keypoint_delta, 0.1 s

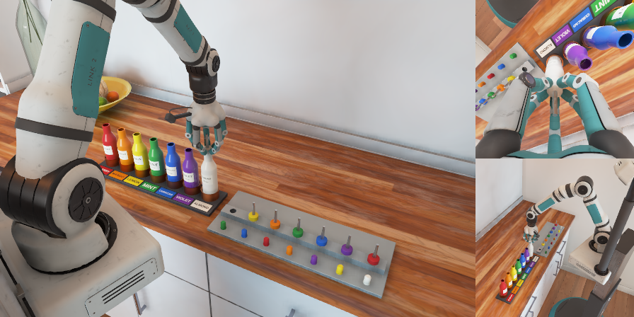R -91 584 907, 0 100 0, 47 0 88, 21, tips 0 -19 145, 18 -6 145, 10 15 145, -11 15 145, -17 -6 145. Base. Camera 774, -1 57 82, 100 1 0

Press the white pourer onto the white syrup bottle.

R500509499507499514492499487t500517490i476508484m485479484r515481485l524508484 B500500500
